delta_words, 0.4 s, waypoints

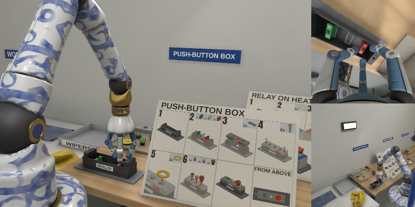R -108 401 901, 0 100 1, 90 0 -44, 35, tips 0 -22 146, 25 13 148, -25 13 148. Base. Camera 468, 1 23 97, 100 -3 0

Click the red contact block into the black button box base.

R right 0 close 12t500503501i491497499m508497499 B500500500
